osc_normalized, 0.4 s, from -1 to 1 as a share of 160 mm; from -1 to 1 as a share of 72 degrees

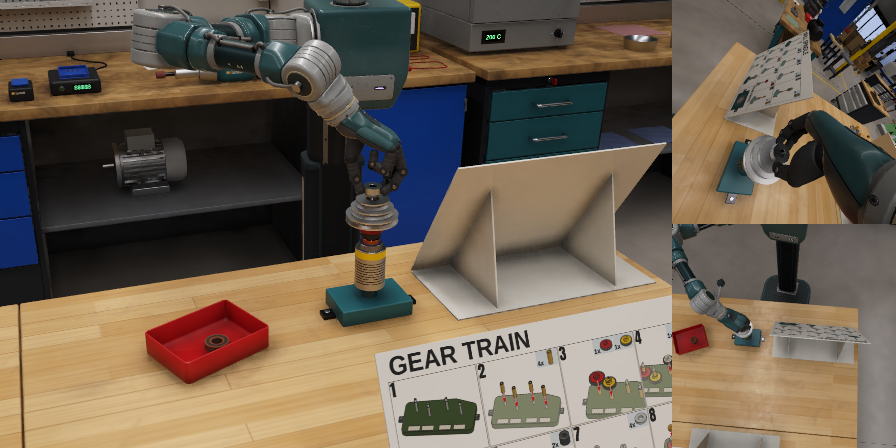R 541 -79 1093, 0 -1 -100, 11 99 -1, 24, tips 13 27 124, 24 66 125, 6 66 125, -10 43 56, -22 42 51. Base. Camera 1736 -421 1583, -89 21 -41, 22 97 1

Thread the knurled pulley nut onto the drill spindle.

[-0.001, 0.002, 0.001, 0.005, -0.008, -0.469, 0.81, 0.012, 0.008, -0.004, 0.000, 0.000, 0.000, 0.000, 0.000, 0.000, 0.000, 0.000, 0.000, 0.000, 0.000, 0.000, 0.000, 0.000, 0.000]
